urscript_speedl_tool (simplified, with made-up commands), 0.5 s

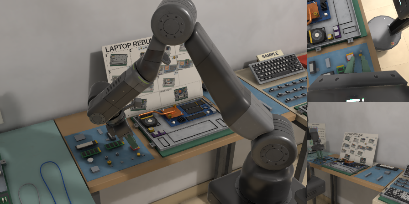R -76 778 997, 39 91 14, 30 2 -95, 19. Base. Camera 835, 0 52 85, 100 1 0

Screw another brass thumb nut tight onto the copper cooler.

speedl(in_tool([-0.014, 0.009, 0.035, 0.00, 0.02, -0.03]), a=5)
rq_move(211)
set_base([0.000, 0.000, 0.000])
